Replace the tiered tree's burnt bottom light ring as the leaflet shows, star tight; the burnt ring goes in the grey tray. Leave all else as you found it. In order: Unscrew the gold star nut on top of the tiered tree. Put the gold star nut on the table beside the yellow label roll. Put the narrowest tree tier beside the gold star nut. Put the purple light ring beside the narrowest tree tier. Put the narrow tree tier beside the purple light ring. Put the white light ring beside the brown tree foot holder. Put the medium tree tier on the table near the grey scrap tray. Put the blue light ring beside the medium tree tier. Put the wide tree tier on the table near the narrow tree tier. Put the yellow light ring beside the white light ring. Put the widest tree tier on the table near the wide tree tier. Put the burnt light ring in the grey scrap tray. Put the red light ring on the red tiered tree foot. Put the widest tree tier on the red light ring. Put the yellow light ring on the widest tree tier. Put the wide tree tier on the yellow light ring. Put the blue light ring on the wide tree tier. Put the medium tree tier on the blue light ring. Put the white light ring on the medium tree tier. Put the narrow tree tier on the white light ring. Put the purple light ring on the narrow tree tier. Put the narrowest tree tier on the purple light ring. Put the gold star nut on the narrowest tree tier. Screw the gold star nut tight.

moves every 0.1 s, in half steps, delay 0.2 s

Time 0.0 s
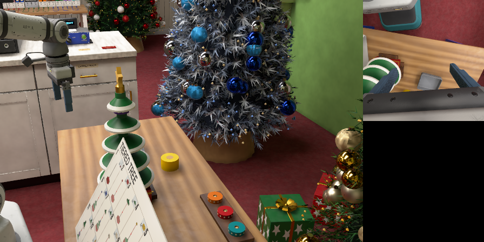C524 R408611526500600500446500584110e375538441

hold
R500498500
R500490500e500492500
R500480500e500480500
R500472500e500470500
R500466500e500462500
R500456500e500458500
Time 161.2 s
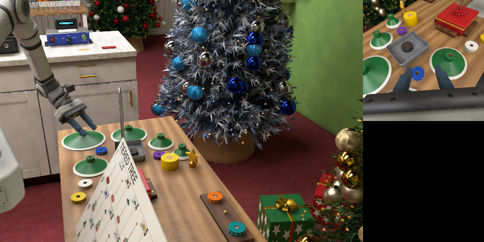C524 R416652566569564466456500410048e374538533

R456512587
R460522577
R472530551
R488530526
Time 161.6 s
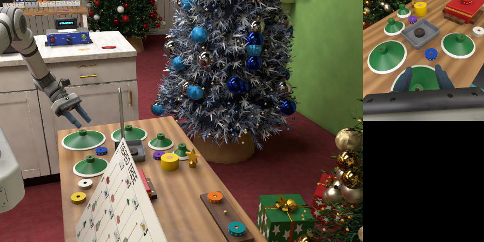C524 R408653583569564466456499410048e370549536

R498518508
R499506503
hold
hold
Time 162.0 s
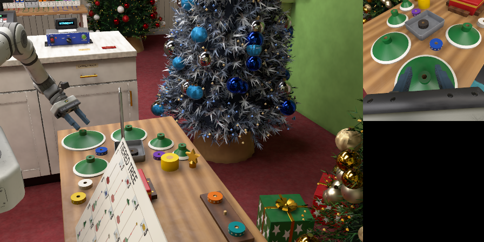C524 R405658588569564466456500410048e368561537

R502508499
R502518499
R500528500
R500530500
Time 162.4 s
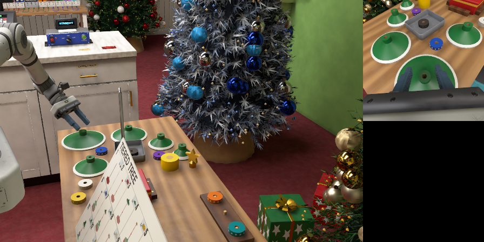C524 R405659588569564466456500410048e368561537

R499526498
R500518500
R500510500
hold
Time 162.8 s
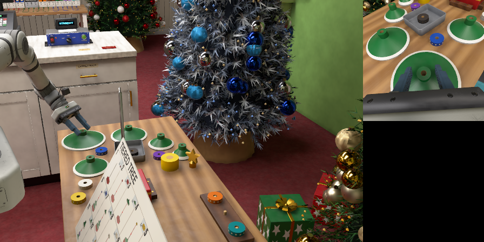C524 R405665588569564466456500410048e368567538

R500500500
R500500500500500500460
R500500500500500500460
R500500500500500500460
R500500500500500500461
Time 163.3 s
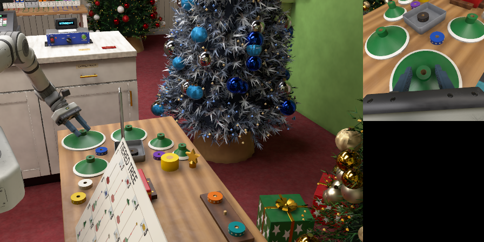C524 R405666588569564466456500410044e368568538

hold
hold
R500490500
R500474500
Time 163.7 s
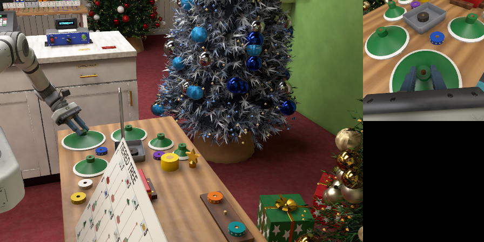C524 R405666588569564466456500410029e368568538

R502444496
R504414491
R512396481
R522396463
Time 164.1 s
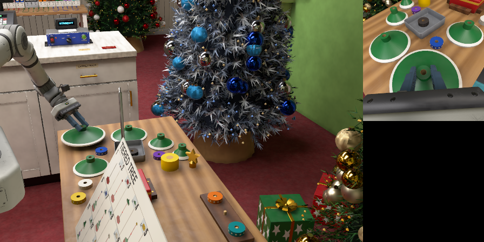C524 R406656587569564466456500410029e368557537

R532402448
R538406440
R543408435
R543412432
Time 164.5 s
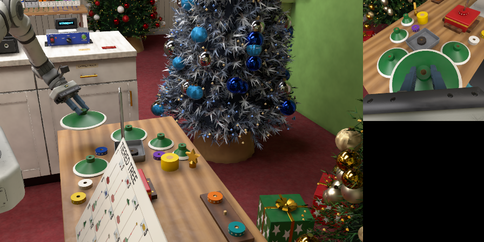C524 R410638579569564467456500410029e370539533

R542412430
R543412432
R543412432
R543414432
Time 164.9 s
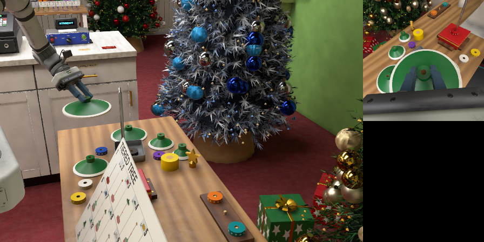C524 R420617563569565467456500410029e376512519

R543414432
R543412432
R543412432
R542412430
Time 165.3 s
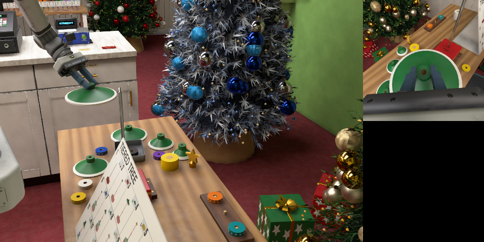C524 R427602550569565467456500410029e380499508

R542414430
R543414432
R545416431
R547420427
